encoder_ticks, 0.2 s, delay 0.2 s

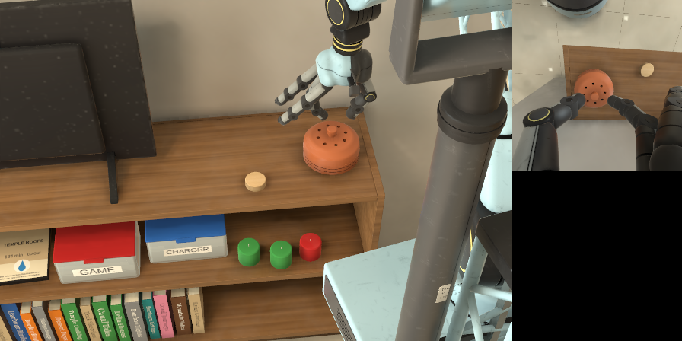R joints 15 38 18 114 -16 29 -64, 663 8 180, 2 5 -100, 21 98 6, 38, tips 0 -32 176, 30 122 160, 0 30 178, -30 121 160. Torso joints 465. Base. Camera -493 528 1358, 65 -19 -73, -30 -95 -2
2220,2485,2252,3341,1862,2382,1317,38,0,-32,176,30,122,160,0,30,178,-30,121,160,465,0,0,2048

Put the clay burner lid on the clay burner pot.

2222,2482,2255,3341,1865,2389,1315,39,0,-32,176,30,124,157,0,30,178,-30,125,157,465,0,0,2048
